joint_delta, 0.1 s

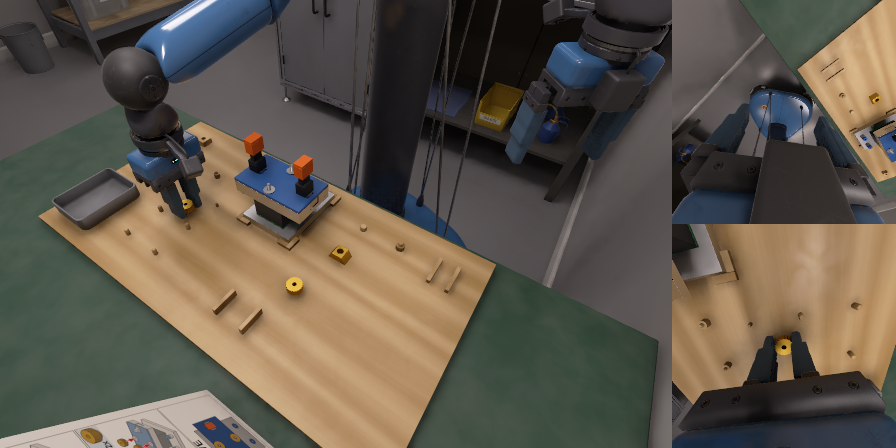R joints 45 7 71 0 -77 85, 352 -485 27, 1 0 -100, 76 -64 1, 23. L joints -24 12 96 0 -108 24, 468 40 202, 0 0 -100, 0 -100 0, 94. Torso joints 845. Base. Camera 823 -280 481, -66 8 -74, 10 99 2

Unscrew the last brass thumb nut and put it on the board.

R500501499500500500540 L500500500500500500500 B500500500
